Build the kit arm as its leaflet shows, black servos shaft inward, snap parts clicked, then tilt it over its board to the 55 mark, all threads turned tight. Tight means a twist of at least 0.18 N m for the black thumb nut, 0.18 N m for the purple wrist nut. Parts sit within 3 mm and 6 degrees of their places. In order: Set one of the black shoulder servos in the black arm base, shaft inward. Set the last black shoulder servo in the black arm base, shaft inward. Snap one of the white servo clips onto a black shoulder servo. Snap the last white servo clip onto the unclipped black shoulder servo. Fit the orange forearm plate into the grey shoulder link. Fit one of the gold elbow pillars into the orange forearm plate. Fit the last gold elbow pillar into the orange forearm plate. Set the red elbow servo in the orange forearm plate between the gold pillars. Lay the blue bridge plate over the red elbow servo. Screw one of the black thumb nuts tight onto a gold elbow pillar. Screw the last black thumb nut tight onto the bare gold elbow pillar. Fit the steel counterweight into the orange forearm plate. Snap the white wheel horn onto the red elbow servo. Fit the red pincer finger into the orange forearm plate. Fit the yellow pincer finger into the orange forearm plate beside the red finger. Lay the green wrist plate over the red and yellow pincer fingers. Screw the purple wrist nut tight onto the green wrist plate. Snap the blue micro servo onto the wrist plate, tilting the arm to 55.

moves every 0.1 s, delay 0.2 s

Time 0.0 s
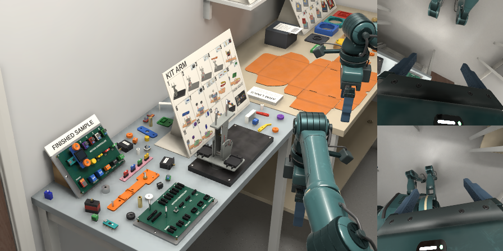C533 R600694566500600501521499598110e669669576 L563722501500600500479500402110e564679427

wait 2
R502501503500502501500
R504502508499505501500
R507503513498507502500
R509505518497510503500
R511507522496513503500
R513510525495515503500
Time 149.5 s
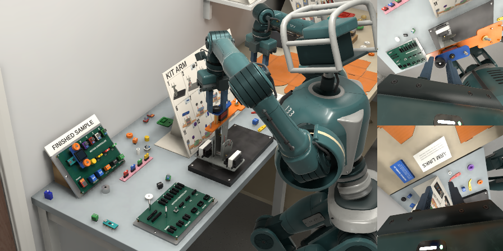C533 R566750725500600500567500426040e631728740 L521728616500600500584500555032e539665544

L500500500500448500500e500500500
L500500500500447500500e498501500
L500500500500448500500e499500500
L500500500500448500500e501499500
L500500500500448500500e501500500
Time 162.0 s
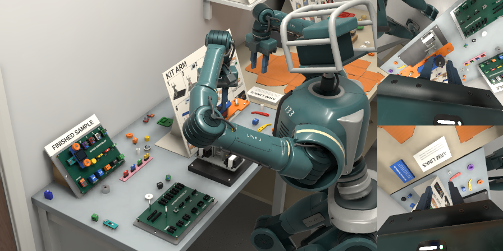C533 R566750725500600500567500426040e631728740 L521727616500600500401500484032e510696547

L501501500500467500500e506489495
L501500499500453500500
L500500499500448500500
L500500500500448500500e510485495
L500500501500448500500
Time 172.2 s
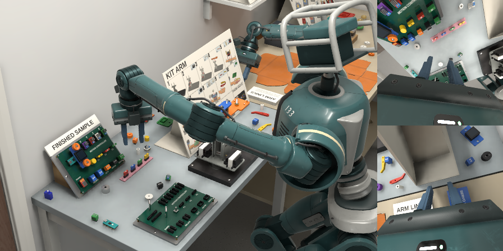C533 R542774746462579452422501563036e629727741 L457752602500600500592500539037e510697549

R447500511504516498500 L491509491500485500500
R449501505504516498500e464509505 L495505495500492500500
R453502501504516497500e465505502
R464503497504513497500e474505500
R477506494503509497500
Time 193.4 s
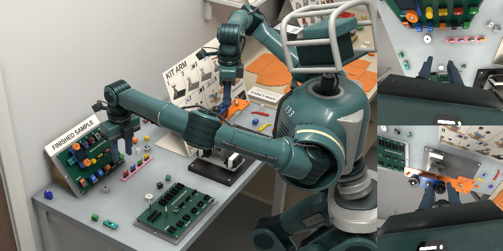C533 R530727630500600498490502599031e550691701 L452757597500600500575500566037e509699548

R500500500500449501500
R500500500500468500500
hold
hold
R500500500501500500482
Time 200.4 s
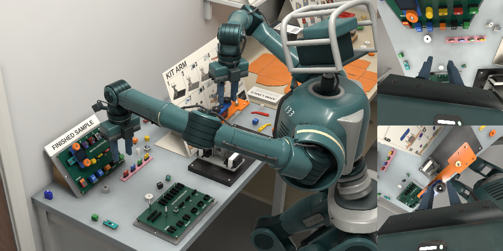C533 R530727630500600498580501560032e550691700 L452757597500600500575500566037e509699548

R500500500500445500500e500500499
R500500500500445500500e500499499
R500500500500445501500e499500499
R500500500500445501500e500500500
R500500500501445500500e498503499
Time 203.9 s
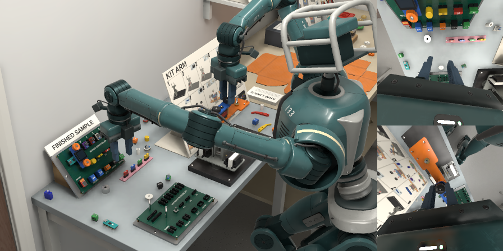C533 R530727630501600498547498412024e576663689 L452757597500600500575500566037e509699548

R498500501500552500500e499501501
R498500501501552500500e502499499
R498500502501553500500e501499499
R498500502501553500500e500499500
R498500502501552500500e500500500
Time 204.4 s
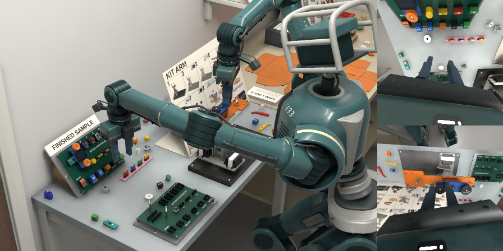C533 R530727629501600498453499412024e576663689 L452757597500600500575500566037e509699548

R498500502501552500500e499501501
R499500503501548500500
R499500503501530500500
R499500503501512500500
hold
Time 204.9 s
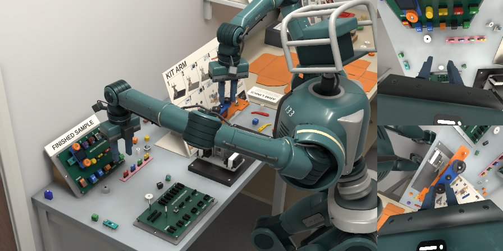C533 R530727629500600498402499478024e577662689 L452757597500600500575500566037e509699548

hold
R499500503500499500510
R499500503500499500508
hold
hold
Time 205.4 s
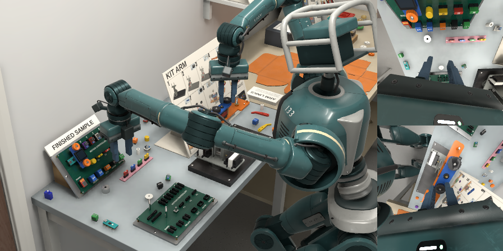C533 R530727630500600498401500489031e578662688 L452757597500600500575500566037e509699548

R500500499501499500500
R500500499501492500500
R500500498500482500500
R500500499500467500500
R501500500500453500500
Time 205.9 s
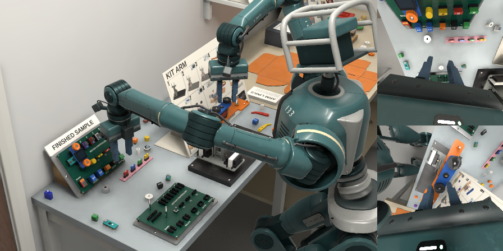C533 R530727630500600499402500480032e576663689 L452757597500600500575500566037e509699548

R500500500500446500500
R500500500500445500500
R500500499500445500500
R500500499500445500500
R500500500500446500500e485516508
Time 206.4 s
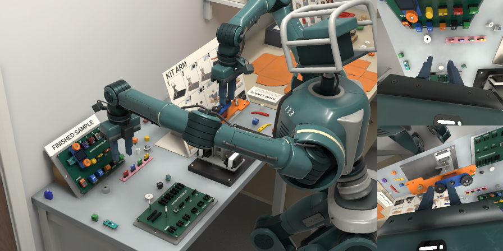C533 R530727630500600499456499410032e566672696 L452757597500600500575500566037e509699548

R500500500500445500500
R501500499500446501500
R500500499500445501500e486516505
R500500500500445500500
R500501500500445500500
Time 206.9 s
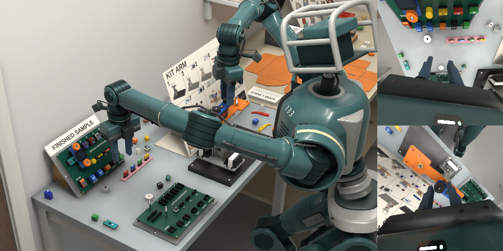C533 R530727630500600499553499415032e558681699 L452757597500600500575500566037e509699548

R500501500500445500500e487517501
R500500500500445500500
R500499499500445500500
R500500499500446500500e493508499
R500501500500446500500e498502499
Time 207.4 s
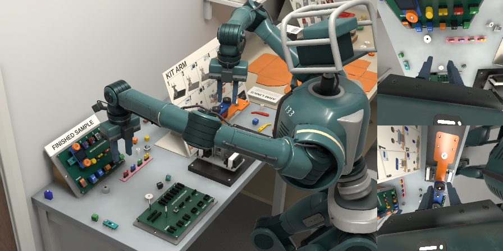C533 R530727630500600498600500503032e550690700 L452757597500600500575500566037e509699548

R501500500500445501500e501499500
R500500500500445501500e500501500
R500500500500445500500e500500499
R500500500501445500500e500499499
R500500500501444500500e499500499
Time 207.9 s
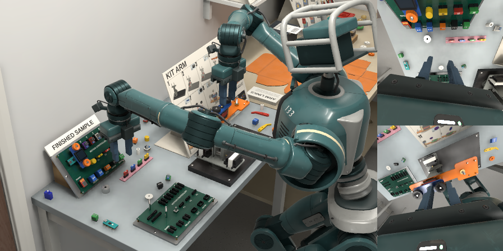C533 R530727630500600498550502587032e550691700 L452757597500600500575500566037e509699548

R500500500500444500500e500499500
R500500500500446500500e498503500
R500500500500446501500
R500500500500449500500
R500500500500468500500e494508498
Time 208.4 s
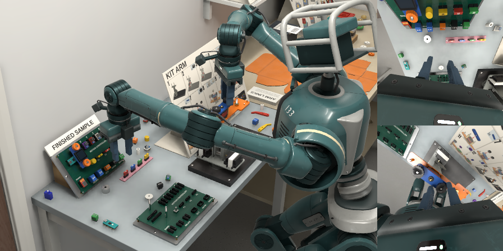C533 R530727630500600498451501587032e548693700 L452757597500600500575500566037e509699548

hold
hold
R500500500500500500482
hold
hold
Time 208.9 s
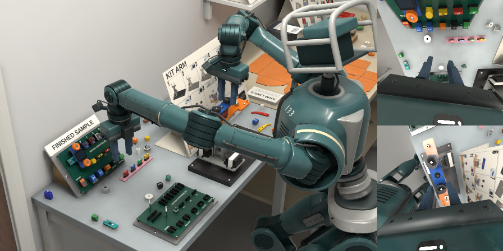C533 R530727630500600498421501562031e547695699 L452757597500600500575500566037e509699548

hold
R502500499500504500500
R502500499500522499500
R502500499500541499500
R502500499500551499500e511483501
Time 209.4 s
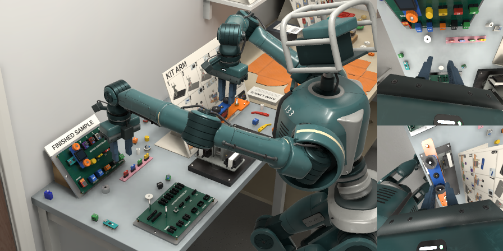C533 R529727630500600498425501566024e547694700 L452758597500600500575500566037e509699548

R502500499500553499500
R502500498500554500500
R502500498499553500500e513483499
R502500498499553499500
R502500498499553499500
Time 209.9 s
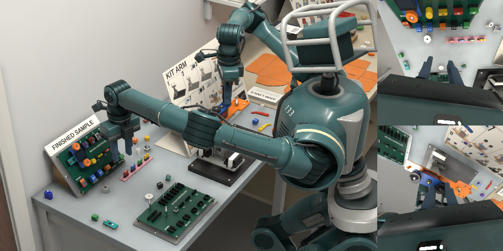C533 R529727630500600499510501600024e554686700 L452758597500600500575500566037e509699548

R501500498499553500500e514483497
R501500498499553500500
R501500498499554500500e516482495
R501500498499553500500
R501500498499553500500
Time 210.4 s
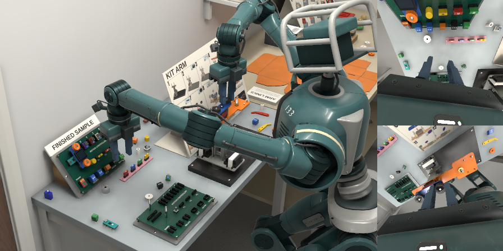C533 R530727630500600499588500548023e561677698 L452757597500600500575500566037e509699548

R500500498500554500500e517483491
R500500498500554500500
R500500499500554500500e518483489
R500500499500553500500
R499500499500553500500
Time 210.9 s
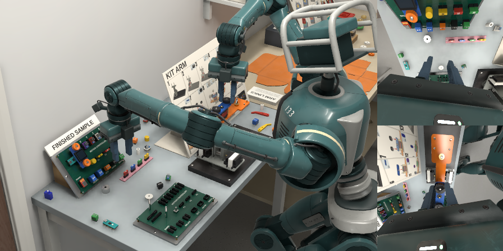C533 R530727630500600499588499453023e570669694 L452757597500600500575500566037e509699548

R499500499500553500500
R499500500500553500500e512490490
R499500500500552500500e505496496
R499500500500552500500e500500500
R499500500500552500500e499500500
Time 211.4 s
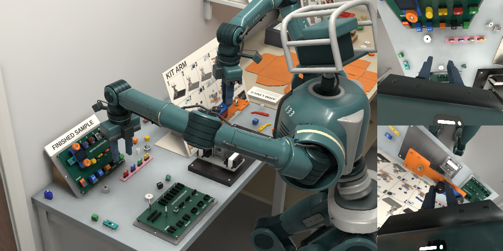C533 R530727630501600498510498400023e576663689 L452757597500600500575500566037e509699548

R499500500500553500500e498501501
R499500501500552500500e500500500
R499500501500553500500e500500500
R499500501500553500500e500500499
R499500501500549499500e502498497
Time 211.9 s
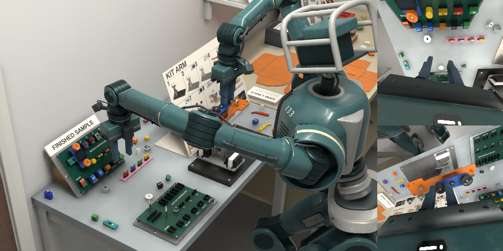C533 R530727629500600498423499436023e576663689 L452757597500600500575500566037e509699548

R499500501500531499500
hold
hold
hold
R500500501500500500510
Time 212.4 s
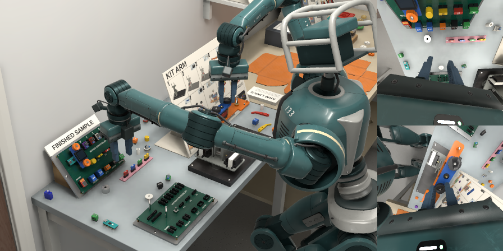C533 R530727629500600498401500488023e577662688 L452757597500600500575500566037e509699548

R500500501500500500509
hold
hold
R500500500500495500500
R500500500500488500500
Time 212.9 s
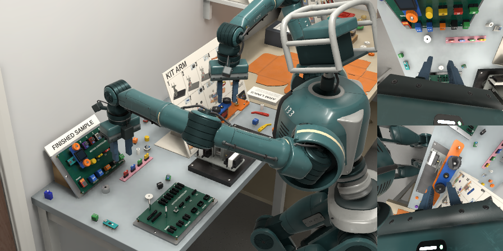C533 R530727630500600498401500488032e577662688 L452757597500600500575500566037e509699548

R500500499500475500500
R500500499501458500500
R500500500501448500500
R500500500500446500500
R500500500500445500500
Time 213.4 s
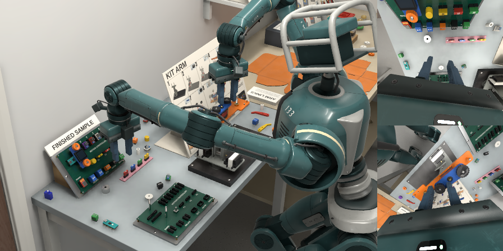C533 R530727629500600499424499435032e571667693 L452757597500600500575500566037e509699548

R500500499500445500500
R500500499500444500500e484516508
R500500500500444500500
R500500500500445500500
R500501500500445500500
